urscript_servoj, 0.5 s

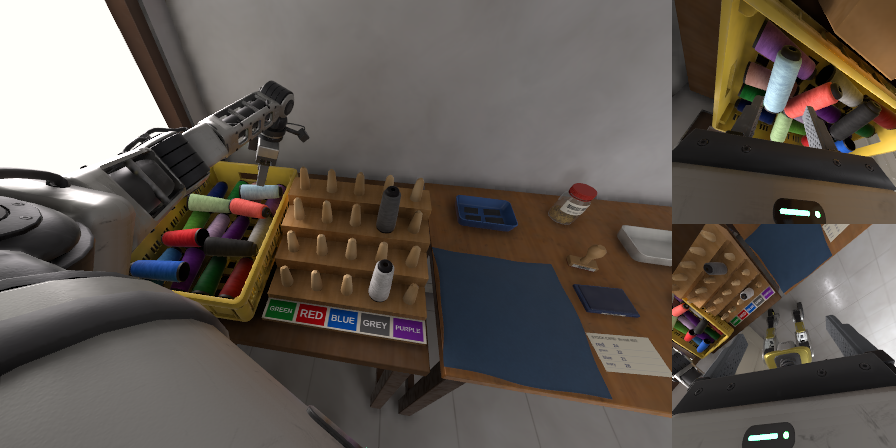R joints 151 14 -121 75 -32 99 -132, 396 -73 571, 0 0 -100, 0 -100 0, 110. L joints 55 46 -41 49 40 -100 -56, 473 537 146, -22 28 -93, -74 -67 -2, 56. Torso joints 474. Base. Head 34 48. Camera 105 44 585, 56 37 -74, 56 -83 0
servoj([2.6383, 0.2429, -2.1175, 1.3075, -0.5562, 1.7221, -2.2980]) # right
rq_move(0) # right
servoj([0.9516, 0.8010, -0.7171, 0.8587, 0.7011, -1.7508, -0.9814]) # left
rq_move(124) # left
set_torso([0.474])
set_base([0.000, 0.000, 0.0000])
set_head([0.5932, 0.8368])

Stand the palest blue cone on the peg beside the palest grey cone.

servoj([2.6375, 0.2425, -2.1177, 1.3065, -0.5559, 1.7229, -2.2985]) # right
servoj([0.9648, 0.7811, -0.7398, 0.7681, 0.6856, -1.6848, -1.0911]) # left
rq_move(123) # left
set_base([0.000, 0.000, -0.0003])
set_head([0.5919, 0.8360])
